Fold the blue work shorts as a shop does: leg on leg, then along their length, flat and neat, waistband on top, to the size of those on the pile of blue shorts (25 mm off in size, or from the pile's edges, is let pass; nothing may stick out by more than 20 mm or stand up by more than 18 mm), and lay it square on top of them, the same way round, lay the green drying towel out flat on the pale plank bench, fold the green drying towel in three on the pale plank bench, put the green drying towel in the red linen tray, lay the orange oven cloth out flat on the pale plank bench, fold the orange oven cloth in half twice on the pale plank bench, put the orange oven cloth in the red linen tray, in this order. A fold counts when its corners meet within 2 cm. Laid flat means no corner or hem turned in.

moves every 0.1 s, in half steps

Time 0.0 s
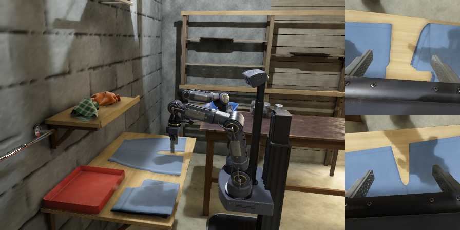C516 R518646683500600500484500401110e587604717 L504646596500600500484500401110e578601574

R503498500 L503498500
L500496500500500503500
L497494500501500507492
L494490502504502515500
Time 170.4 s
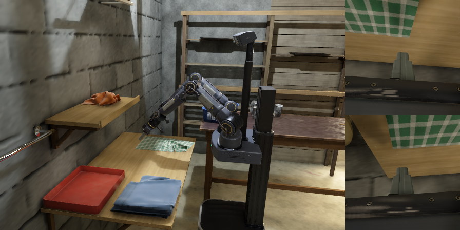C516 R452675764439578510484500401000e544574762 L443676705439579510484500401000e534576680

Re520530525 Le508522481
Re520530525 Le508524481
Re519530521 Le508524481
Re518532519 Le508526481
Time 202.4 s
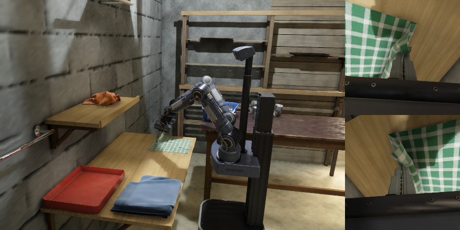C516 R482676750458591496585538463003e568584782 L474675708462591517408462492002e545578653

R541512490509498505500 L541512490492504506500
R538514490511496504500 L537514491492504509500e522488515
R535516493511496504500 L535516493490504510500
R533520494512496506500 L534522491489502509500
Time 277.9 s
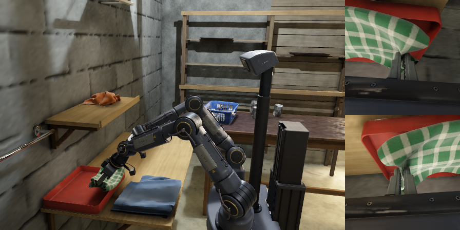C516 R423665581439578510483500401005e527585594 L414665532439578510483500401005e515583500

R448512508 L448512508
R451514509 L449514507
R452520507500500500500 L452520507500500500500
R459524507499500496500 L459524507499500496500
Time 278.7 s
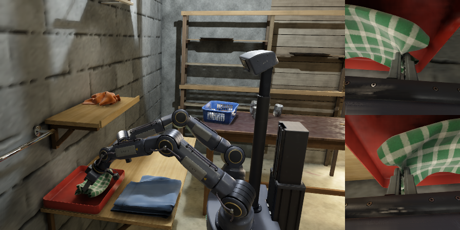C516 R405677584446584509484500401005e511604594 L397677535446584509483500401005e498602503

R493548501498500484500 L493548501498500484500
R499542498499500486500 L497542500498500484500
R502534499498500488500 L502534499498500488500
R503522500498500491500 L502524499499500493500
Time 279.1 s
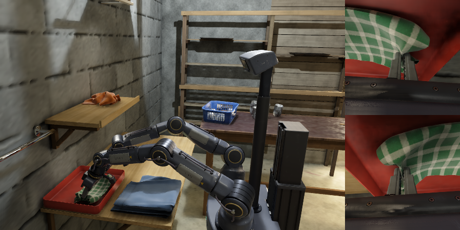C516 R404686584455589508484500401005e505613593 L396686535455589508483500401005e493612503

R503510500 L503512500499500496500
hold
hold
hold
R502500499 L503500500
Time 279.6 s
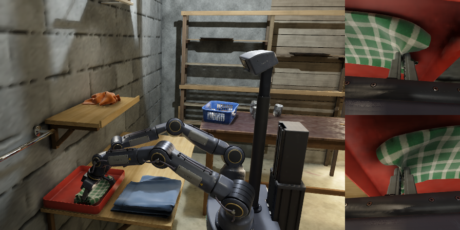C516 R404688584457590507484500401005e505615593 L396688536457590507483500401005e492614504

R502502499 L503502500
R502506499 L503506500
R502508499 L502508499
R503510498 L502510499
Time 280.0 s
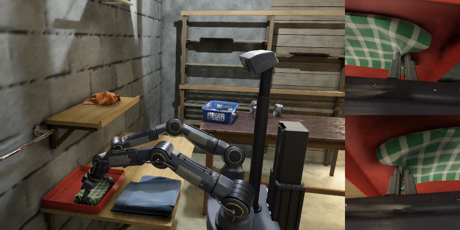C516 R404689584457590507484500401005e504616593 L396689536457590507483500401005e492615504

R503510498 L503510500
R502508499 L503508500
L503506500
R503502500
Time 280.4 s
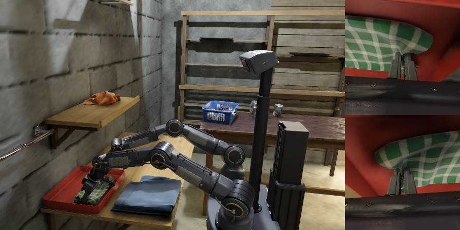C516 R404691584457590507484500401005e504617593 L396691536457590507483500401005e492615504

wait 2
R502500499
R502500499500500500510 L502502499500500500510
R502498499500500500507 L502502499500500500507
R503498500500500500514 L502500496500500500513
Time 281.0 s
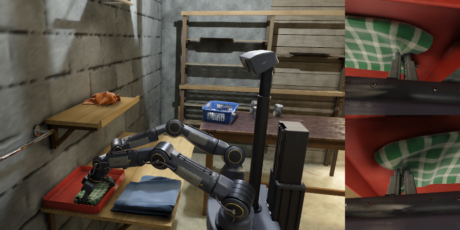C516 R404691584457590507483500401005e504617593 L396691536457590507483500401009e492615504

R504498505 L502500493
R503498508500500500521 L501502492500500500510
R502498509 L501502492
R502498509500500500518 L500500490502500499507
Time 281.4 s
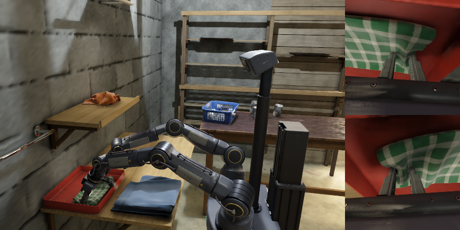C516 R404691585457590507483500401026e504616593 L396691535456590507483500401024e492615503

R503498508 L501500489
R503498508501500502507 L501502489500500500507
R505498509 L501502492
R505498509500500500500 L501502492
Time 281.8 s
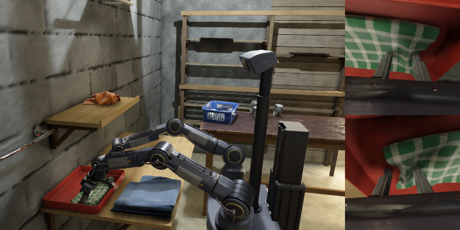C516 R404691587456590507483500401041e505616594 L395691533457590508483500401038e491615502

R505498509 L503502490
R502498506 L501500492
hold
hold
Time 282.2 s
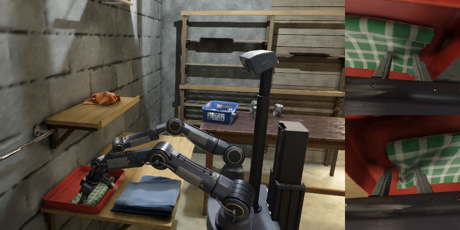C516 R405691588457590507483500401041e505616595 L395691532457590508483500401038e491615501

hold
hold
R503492500 L503494498
R503484500 L503486498
R504472499 L504474499
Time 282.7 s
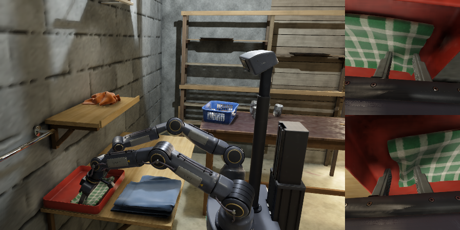C516 R405690589457590507483500401041e505615596 L395690532457590507483500401038e491614501

R506466498 L506464501
R510462497 L510460500
R513466497e509484508 L514466499
R515472496 L515470496
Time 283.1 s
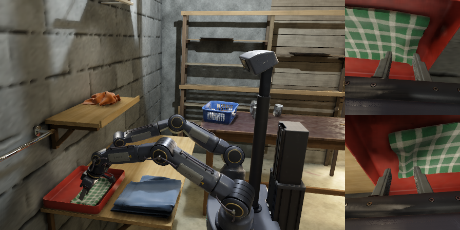C516 R407682588457590507483500401041e507611596 L397682532457590508483500401038e493609501

R514480499 L513480497
R509488498 L509488498
hold
hold
hold
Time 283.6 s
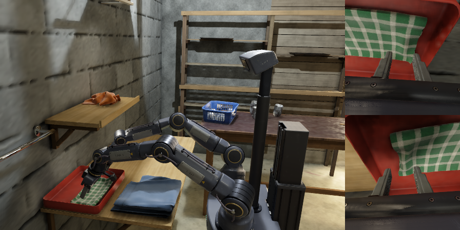C516 R408680588457590507483500401041e509609597 L398681531457590507483500401038e495606500

R500500497501500502492 L499502496501500502493
R498502494501500504476 L495504494500500503478
R495506491501500504500 L491508489501500504500
R495508491501500507466 L491512489501500507462
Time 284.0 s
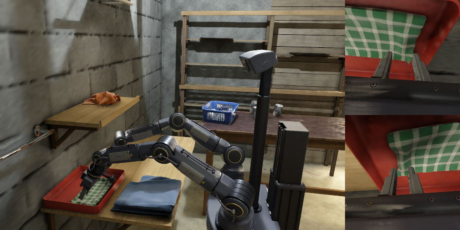C516 R407681587455589508483500401020e508609596 L397682530455589508483500401038e494607500

R495512491501500507500 L493514488502500509500
R498512494501500507500 L494514492501500507500
R499514498501500504500 L494512492
R500514500 L496516495500500503500
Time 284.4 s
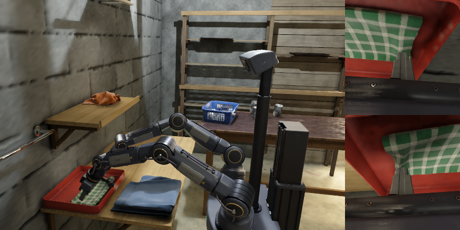C516 R406685586451587508483500401000e508609596 L395685528451587508483500401000e494607499

R502516499501500502500 L500516497
R503518500 L502518499
R504520502 L500516497
R502520506 L500516497
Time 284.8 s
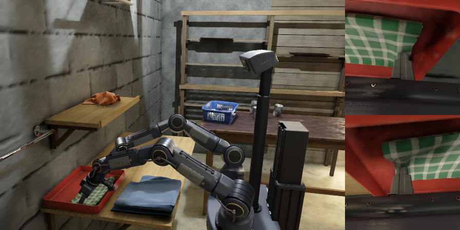C516 R406689586451587509483500401000e508610595 L395689528451587508483500401000e493609499

R502518506 L502512499
R504512505 L501510502
R502506503
L503502500
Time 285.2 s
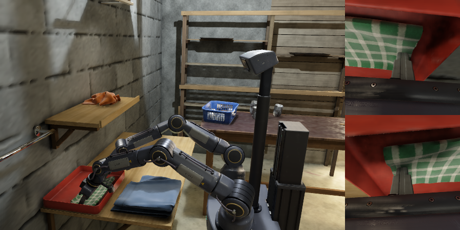C516 R406691587450586509483500401000e507611596 L394691528451587508483500401000e493610499

hold
hold
R502494499 L502496499
R502486499 L502490499
R502478499 L502484499
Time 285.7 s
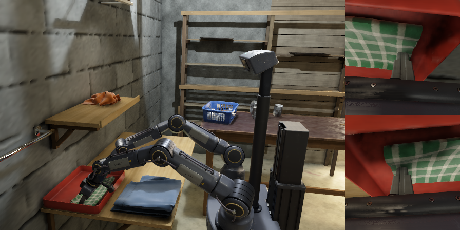C516 R406690587451587509483500401000e507611596 L394690528451587508483499401000e493610499

R500474500 L500480500
R497478500500500503500 L497484500501500502500
R493486501 L493490498
R486492501501500504500 L489498496501500504500
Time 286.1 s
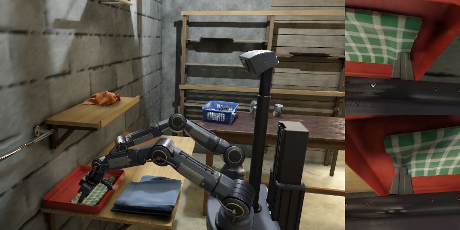C516 R405686587450586508483500401000e508610596 L394687528450586508483500401000e493609499

R478494505502500506500 L483500498501500507500
R473494504501500507500 L478502497501498507500
R469494506501500507500 L475502497501498507500
R471496505501500507500 L472502497502500506500
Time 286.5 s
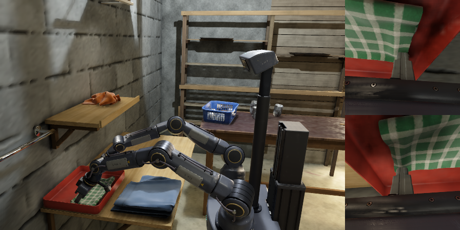C516 R399685588446584509483500401000e506614595 L389688528446584508484500401000e491613499

R475498504501500507500 L473502498503502508500
R484504502 L473502498502500506500
R491510505 L479502499
R497514505501500502500 L482502499
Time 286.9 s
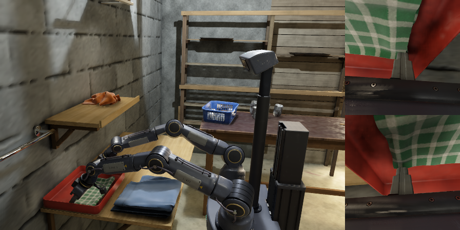C516 R395686589444582509483500401000e504618594 L384689527444582510483500401000e489619499

R500512503 L489500499
R503506500 L494500499
hold
R503498500
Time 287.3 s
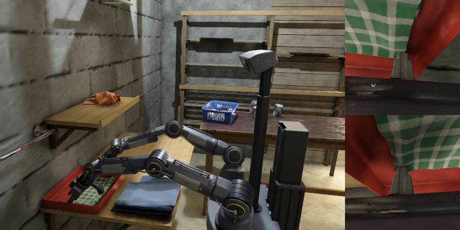C516 R395688589443582510483500401000e503618594 L381689527444582510484500401000e488622499

hold
hold
R500500500 L499498498
L496498498
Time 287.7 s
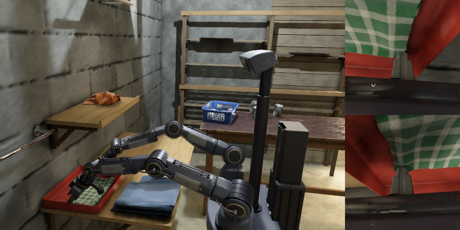C516 R395688590443582510483500401000e503619594 L381689527444582510484500401000e487622499

R498502501 L493498498
R498504501 L493498498
R498508501 L495504497
R500510500 L498506497
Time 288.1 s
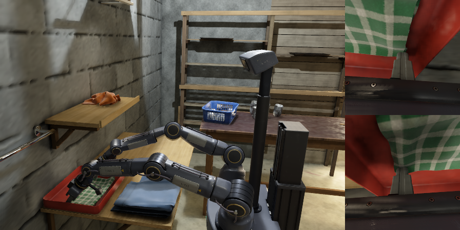C516 R394689590443582510483500401000e503620594 L379690527444582510483500401000e486626499

R500508500 L500506497
R500506500 L502506499
hold
hold
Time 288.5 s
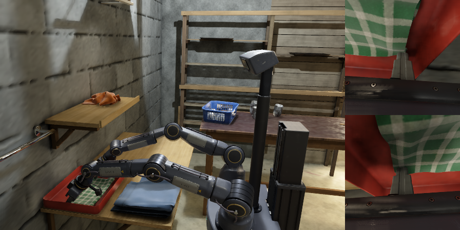C516 R394691590443582510483500401000e502621593 L379691527443582510483500401000e486627499

R503492500 L504492499
R503478500500500500510 L504480499500500500510
R504464499500500500509 L504464499500500500509
R506454498500500500523 L507456499500500500523
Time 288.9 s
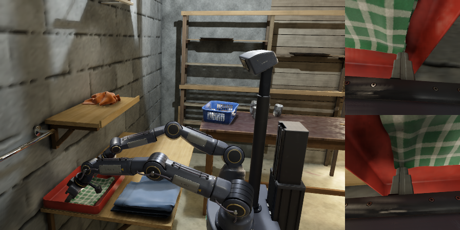C516 R394686590443582510483500401000e503620594 L379686527444582510484500401004e487625499

R515456496 L514454502
R521460494500500500538 L525460503500500500527
R532464492 L537462504
R540468489500500500529 L547466504500500500531
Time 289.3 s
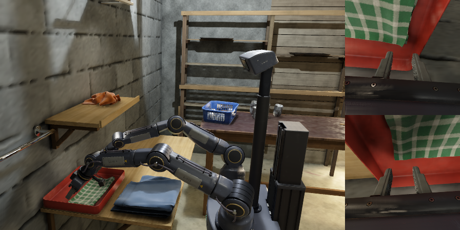C516 R398678589443582510483500401044e506612594 L384678527443582510484500401042e490615498

R550472489e531450514 L558472505
R554478488500500500508 L563478506500500500510
R550484489 L559484507
R538490490 L545490505
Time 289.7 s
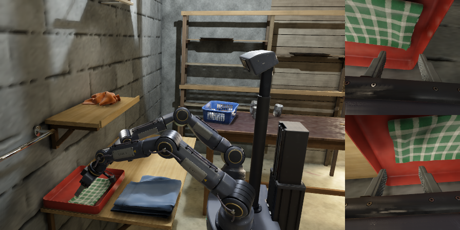C516 R408674586443582509483500401059e513601596 L396674529443582510484500401060e498601498

R521496494 L524496501
hold
hold
hold
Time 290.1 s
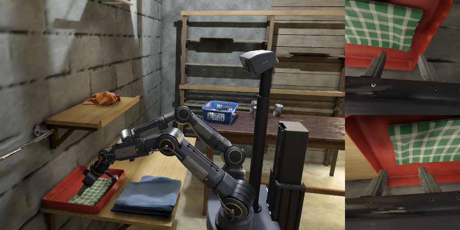C516 R409674586443582510483500401059e515599596 L397674529443582510484500401060e500598498

R516498498 L519498498
R533496494501500502500 L536496494
R552490492 L557490491500500503500
R565486489500500503500 L571486487
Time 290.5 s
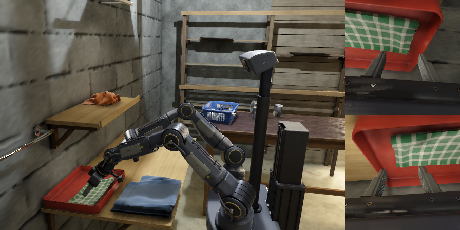C516 R417673585443581510483500401059e519594596 L405673527443581510484500401060e504593497

R578480489501500504500 L584478484501500504500
R584472487501500504500 L589472483501500504500
R582464488501500504500 L589466483501500504500
R578460489 L584462484500500503500
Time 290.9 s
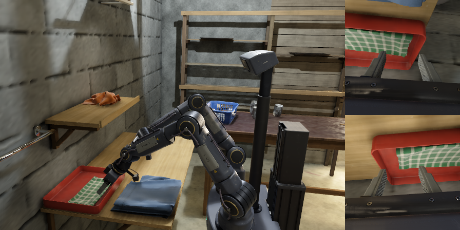C516 R433667582440579510483500401059e532581595 L423668524440579510483500401060e518580495

R574456490501500502500 L577454485500500503500
R571448490 L570448485
R569434491 L567434485
R568420489500500500500 L567420485
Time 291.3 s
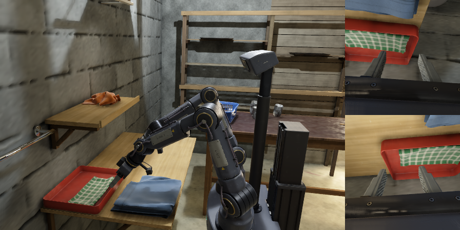C516 R447656580439579510484500401059e547573596 L437656521439579510483500401060e533570490

R557412491 L557410485
R546408494 L544406488
R527408496 L525406490
R513406500499500498496 L511406494500500500496
